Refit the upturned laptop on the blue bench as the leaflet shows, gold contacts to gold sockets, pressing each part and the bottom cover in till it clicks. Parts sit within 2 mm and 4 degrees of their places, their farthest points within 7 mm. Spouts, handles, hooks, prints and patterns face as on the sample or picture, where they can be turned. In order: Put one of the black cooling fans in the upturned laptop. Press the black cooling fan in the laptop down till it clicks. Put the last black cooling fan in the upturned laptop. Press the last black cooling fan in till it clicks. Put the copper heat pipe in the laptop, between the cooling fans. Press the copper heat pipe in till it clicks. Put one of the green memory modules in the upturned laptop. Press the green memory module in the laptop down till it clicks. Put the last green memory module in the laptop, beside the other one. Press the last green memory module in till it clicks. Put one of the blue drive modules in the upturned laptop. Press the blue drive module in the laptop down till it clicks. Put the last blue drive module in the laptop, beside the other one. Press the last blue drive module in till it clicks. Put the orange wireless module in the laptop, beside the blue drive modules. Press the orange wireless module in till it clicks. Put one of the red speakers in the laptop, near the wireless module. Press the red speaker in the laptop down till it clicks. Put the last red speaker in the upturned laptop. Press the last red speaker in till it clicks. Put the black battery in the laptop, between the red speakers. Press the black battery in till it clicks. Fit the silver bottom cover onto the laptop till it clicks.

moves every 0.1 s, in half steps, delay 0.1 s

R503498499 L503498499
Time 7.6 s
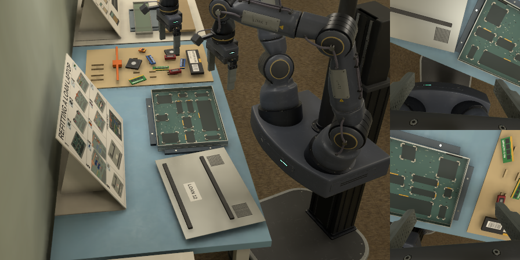C537 R477721677500600500456500590110e555654689 L519705595500600500456500590110e591653565

R512498512499502502500 L486498503501508509500
R530498532500504504500 L457498510499518523500
R551496556499506508500 L424498521497530538500
R566496575499510513500 L395496528493540547500
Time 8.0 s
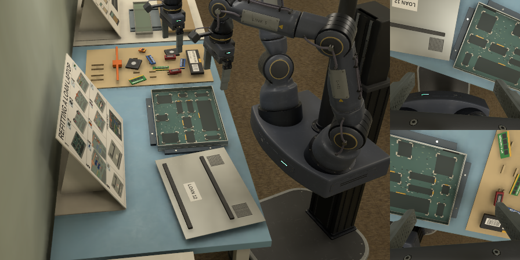C537 R481721681498600500457499590110e558654689 L512705596490599500464496593110e591653565

R576496588498514514500 L384494530490544554500
R579498591498516516500 L384492530487542557500
R579496591496516516500 L406492524487534547500
R580496594495516517500 L432492517489524532500
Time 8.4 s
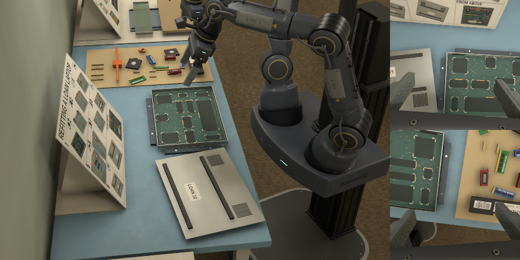C537 R496721700487599499467497594110e578653689 L489704602455589501494496600110e587654568

R580496594495516517500 L462494508494512519500
R581496592496516516500 L488496504
R582496595496516516500
R580496594496516516500
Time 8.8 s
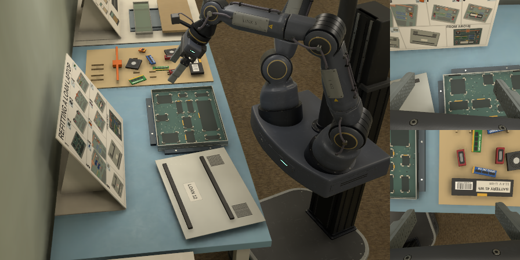C537 R513721720475597497478498598110e595655686 L482703604445584502502500600110e584655569

R577496590496514516500
R575496585496512514500
R560496568496510509500
R543498548498506506500
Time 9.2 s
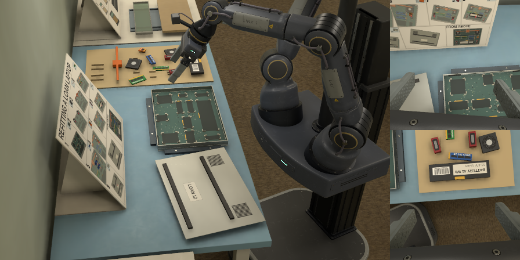C537 R528720738464593496488500599110e604658685 L482703604445584502502500600110e585655569

R523498527
hold
hold
hold
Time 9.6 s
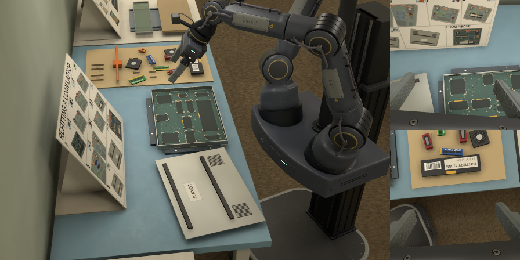C537 R532720743463593496489500599110e605659687 L482703604445584502502500600110e585655569

hold
R503498499
R503498497 L503498497
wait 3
R476508495503496499500 L518498477498502499500
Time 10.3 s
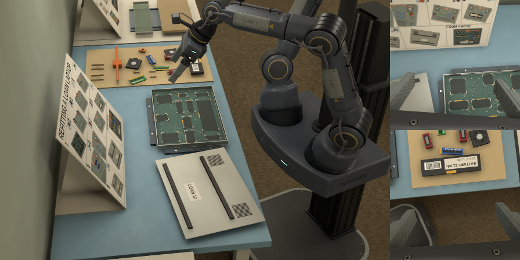C537 R532720743463593496489500599110e605659687 L482703604445584502502500600110e585655569

R447520491508488497460 L537496453499504497500
R417534487514478493460 L556492428497508497500
R398544486518468488460 L571492412498510495500
R386550483521460485500 L579492403497514492500
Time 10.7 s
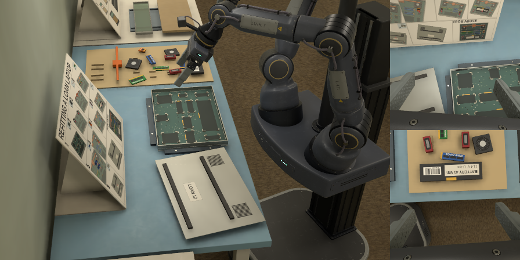C537 R522724742466594498481495598110e599657690 L488702596446584502505501600110e592653563

R381550483524456484466 L583494398496516490500
R383548484523456481500 L583494400494518489500
R381548483523454481500 L585492399494520489500
R385548485520456482500 L582492402496520490500
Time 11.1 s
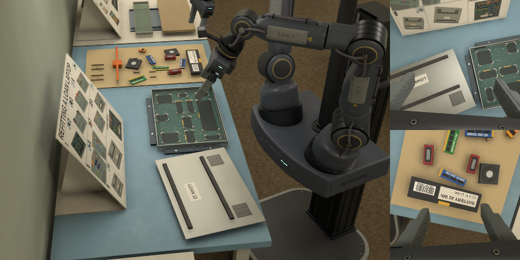C537 R498735739478597504451486586066e571653692 L505701575452587505517503599110e609652551

R382550486519454480500 L585492399496520490500
R384548487517454479500 L583494400496520490500
R384548487514454478500 L583492400496520490500
R384550487512454477500 L584492401498520490500
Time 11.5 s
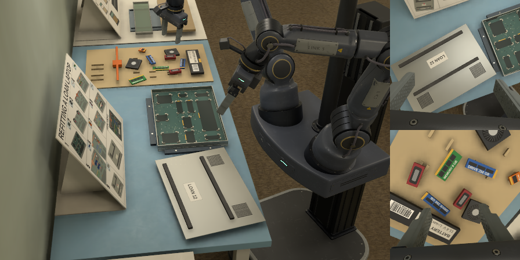C537 R473745735490599512424485563065e536659683 L522700555459591509531505595110e624653547

R387548486511456479500 L584492403498520490500
R387548486510460480500 L585492399497520492500
R401542487507468483500 L582492402497520492500
R426534491505480489500 L582492402498520490500
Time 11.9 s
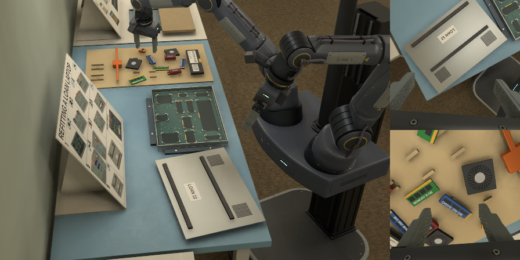C537 R449756732502598518407496535065e511677680 L539698534466593513545504589110e634654548

R451526493502488496500 L585490399498520490500
R477512497500496500500 L585492399499520493500
L582492402499518493500
L578494407499516493500
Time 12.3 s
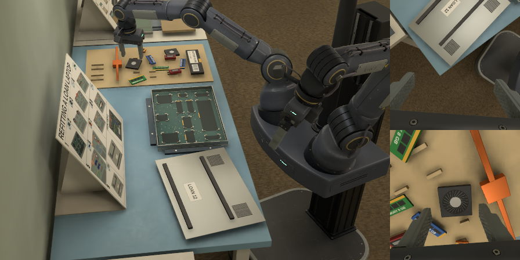C537 R437762731506598520403500525065e502690682 L556696514473595517558502581110e635654549

L569494416498512495500
L552496437499506497500
L535496456
L517498479500502500500
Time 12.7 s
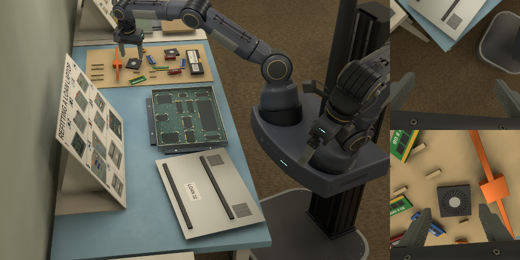C537 R437762731506598520403500525065e502690682 L571695496478596518565500576110e630654547

hold
L503500499
hold
hold
hold
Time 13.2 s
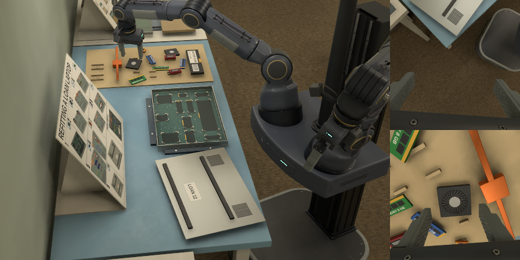C537 R437762731506598520403500525065e502690682 L573695494478596519566500575110e628654547

R502498501
L501500503
R502498501
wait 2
R503512503
R504526506502500501500
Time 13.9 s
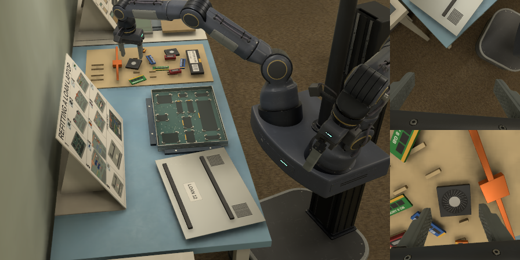C537 R437762731506598520403500525065e502690682 L572695494478596519566500575110e628654547

R504532506
R504530506503498499500
R503530508
R504526506500500500500
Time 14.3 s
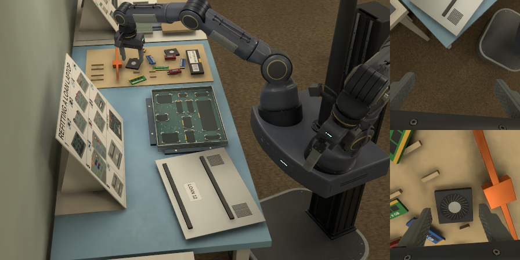C537 R438768732506597522403500525065e501692682 L572695494478596519566500575110e628654547

R505516504
R504506502
R502500501
hold
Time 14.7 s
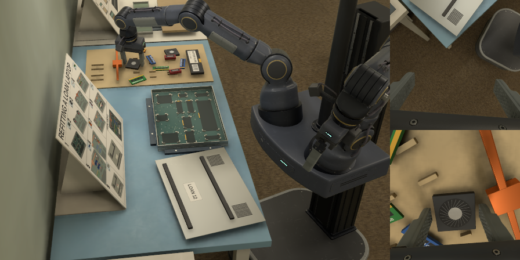C537 R438772733506597522403500525065e500693683 L572695494478596519566500575110e628654547

hold
R502498501500500500460
R502498501500500500460
R502498501500500500460
hold
R503498499500500500460
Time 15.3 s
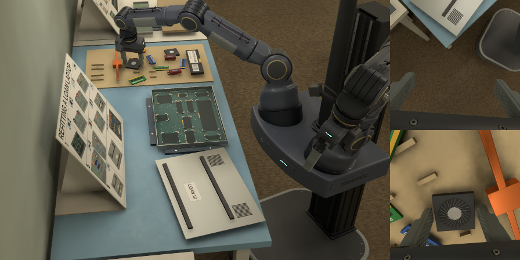C537 R438772733506597522403500525055e500694683 L572695494478596519566500575110e628654547

R503498499500500500490
R503498499500500500490
R502498501500500500490
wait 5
R505476487
R510456470499504502500
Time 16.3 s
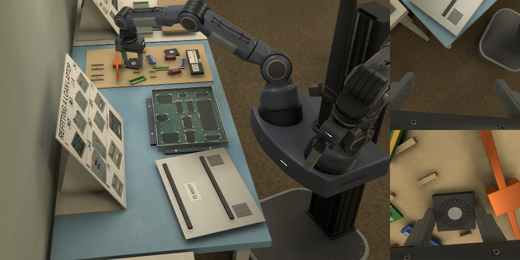C537 R438772733506597522403500525054e500694683 L572695494478596519566500575110e628654547

R529454436498518506500
R549472408496534509500
R560484391493550512500e550422436
R564494388490562513500
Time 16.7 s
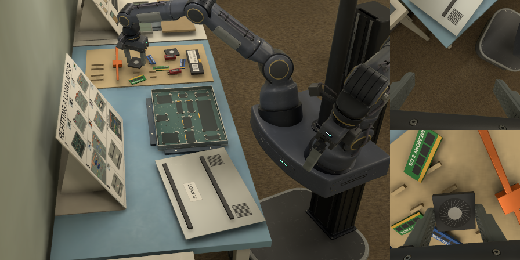C537 R445765718504598519409496541054e509677672 L572695494478596519566500576110e628654547

R565498386488568512500
R566500382489570511500
R567500385488570508500
R565500384488570508500
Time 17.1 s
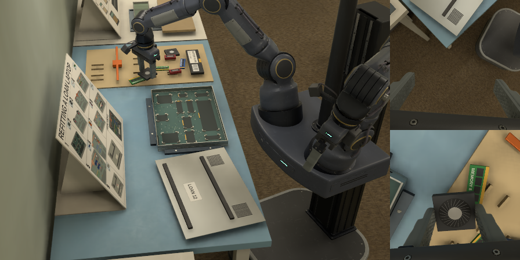C537 R458765694502600510439493579054e522665662 L572695494478596519566500576110e628654547

R562502393488568508500e554466459
R554506406489560506500e545474460
R539514432490542502500
R524518458494524500500
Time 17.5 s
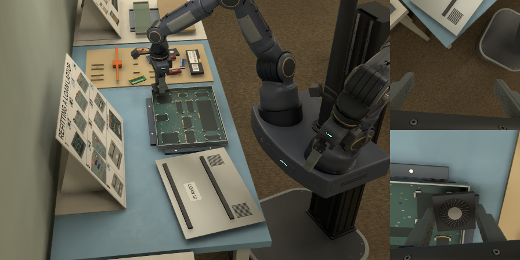C537 R469765675499600502477498597054e530660656 L572695494478596519566500576110e628654547

R511514483498510499500
hold
hold
hold
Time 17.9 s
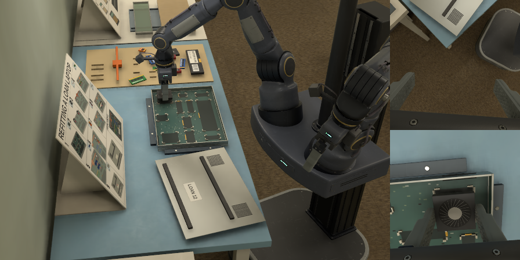C537 R472768669499600500488500599054e531660654 L572695494478596519566500575110e628653547

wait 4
R499508502498500499500
R499516502497500497500
R501518503497500497500
R502512501
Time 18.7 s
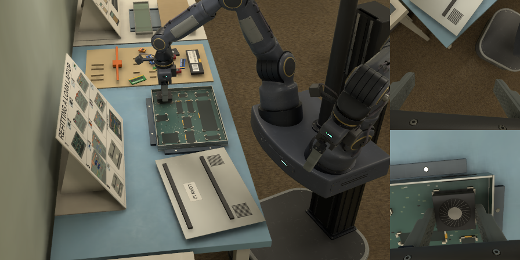C537 R472770669501600499488501599054e529661654 L573695494478596519566500576110e628653547

R502508501
R502504501500500500510
R502502501500500500507
hold
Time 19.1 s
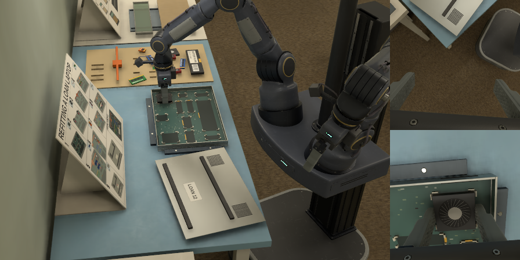C537 R472772669501600498487502599054e528662654 L572695494478596519566500575110e628653547

hold
hold
hold
hold
R501490503
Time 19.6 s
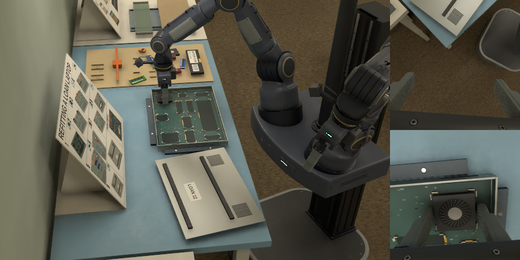C537 R472772669501600498487502599061e528662654 L572695494478596519566500575110e628653547

R501482503
R500480500
R500486500502500501471
R499494502501500503500
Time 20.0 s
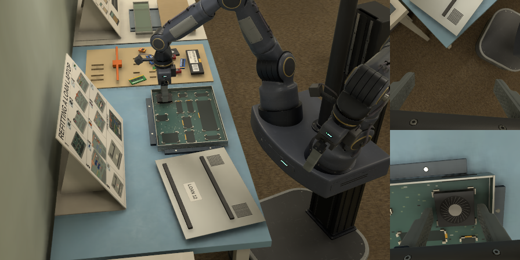C537 R472769669501600498487502599061e529661654 L572695494478596519566500575110e628653547

R500498500501500503500
R502502501
R502506501
R502508501
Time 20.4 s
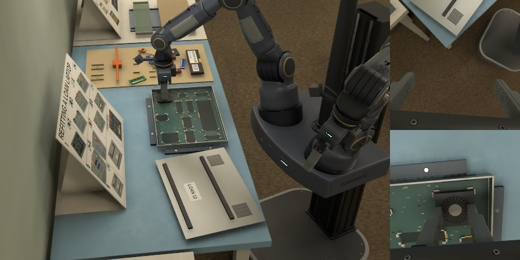C537 R472769669500600499487501599032e530660654 L572695494478596519566500575110e628653547

R502508501
R501506503
R501506503
hold
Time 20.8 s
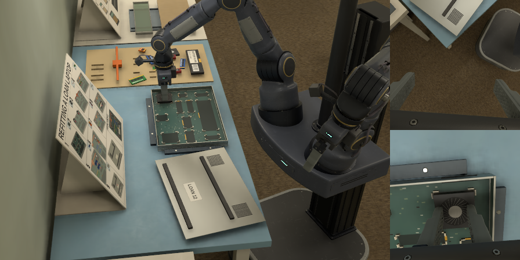C537 R472770669500600499487501599032e529661654 L573695494478596519566500575110e628653547

hold
R500510500
R500516500
R502522501
R501528503
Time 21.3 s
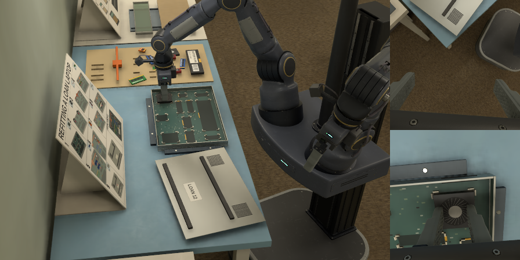C537 R472771669500600500488500599032e529661654 L573695494478596519566500575110e628653547

R501530503
R501532503
hold
hold
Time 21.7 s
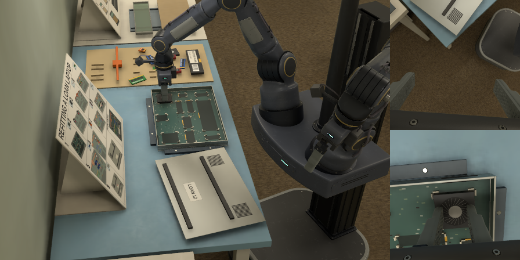C537 R472771669500600500487500599032e528661654 L573695493478596519566500576110e628653547

R501506503
R500484506500504500533
R497472518500518500500
R497470529500536500500
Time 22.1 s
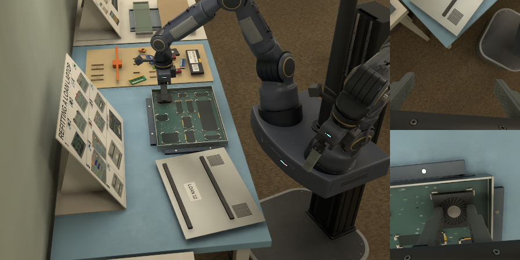C537 R471769670500600500490500599032e529661654 L572695494478596519566500575110e628654547

R497480533500560500500e497502486
R496486535500580500500e490508476
R494490534500588500500e485512472
R496492535500588500500e483516473
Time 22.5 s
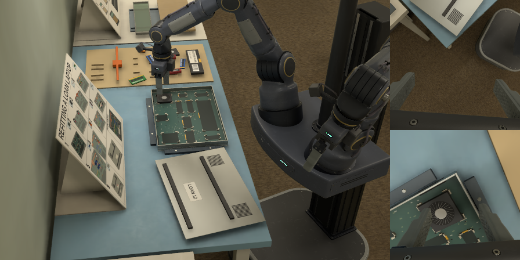C537 R470765677500600500535500593065e529661652 L572695494478596519566500576110e628654547

R495492537500590500500e480518474
R494492534499584502500e479518478
R495494533500560500500
R497496529500534500500
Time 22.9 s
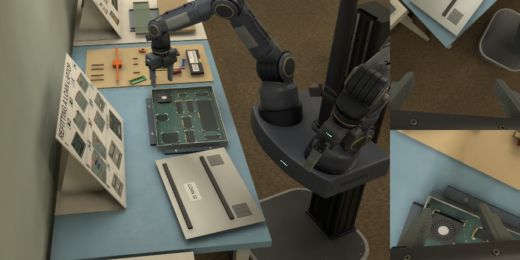C537 R469764684500600500583500556065e525664647 L572695494478596519566500575110e628653547

R499498519500514500500
hold
hold
hold
hold
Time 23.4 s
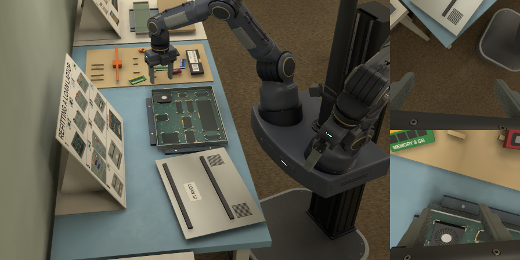C537 R469763687500600500588500547065e523666647 L572695494478596519566500576110e628653547

B500499500
B498492496
B495480489
B492466481
R501502509 L501496509498500499500 B489453474
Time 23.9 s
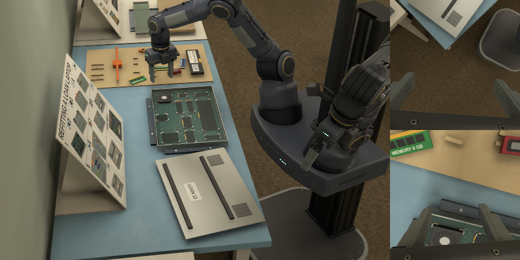C537 R469763691500600500589500546065e523666651 L570696497478596519567500575110e627653550

B486445469
B484440467
B485442468
L503500497 B486446470
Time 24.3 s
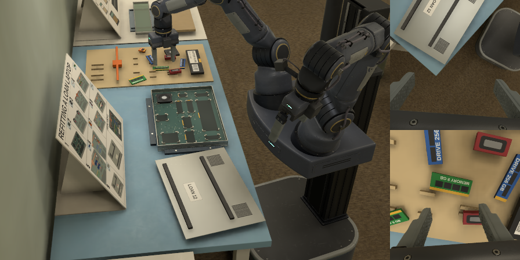C537 R470763726500600500592500539065e521666681 L555695524480596520573500569110e616653571

B488453474
B491463479
B495478487
hold
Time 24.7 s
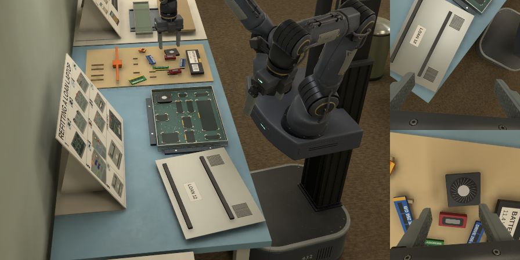C537 R475764757500600499595500531065e522666708 L543695549482596522578500563110e608653590

hold
hold
hold
hold
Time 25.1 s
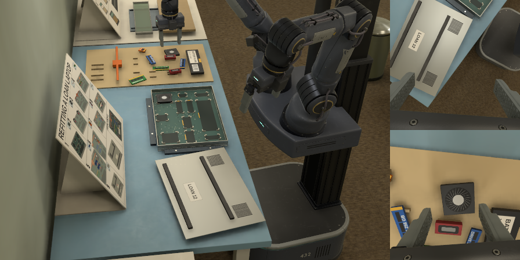C537 R475763759500600500595500531065e522666710 L542695550482596522578500562110e607653592

hold
hold
R504512502
R507526503
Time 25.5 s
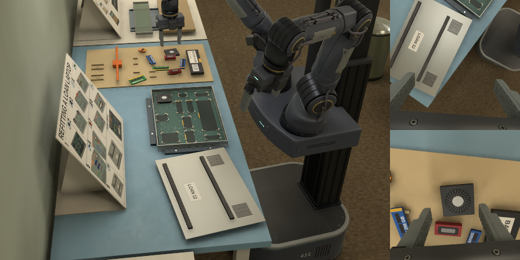C537 R475763759500600500595500531065e522666710 L542695550482596522578500562110e607653592

R509534504
R507532503500502500500
R504530502
R502526501
